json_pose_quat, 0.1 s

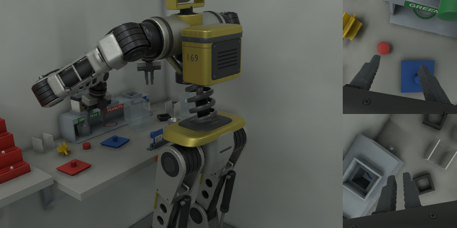R 553 -255 178, 21 -16 -97, -59 -81 1, 13. L 435 139 112, 28 3 -96, 8 -100 0, 64. Base. Camera -812 870 610, 70 -64 -32, -69 -73 -4
{"right": {"position": [0.553, -0.255, 0.178], "rotation": [0.044, 0.943, -0.306, 0.124], "gripper": 0.013}, "left": {"position": [0.435, 0.139, 0.112], "rotation": [0.008, -0.989, -0.042, -0.143], "gripper": 0.064}, "base": [0.000, 0.000, 0.000]}

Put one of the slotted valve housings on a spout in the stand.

{"right": {"position": [0.525, -0.287, 0.165], "rotation": [0.073, 0.875, -0.460, 0.131], "gripper": 0.053}, "left": {"position": [0.435, 0.139, 0.113]}}
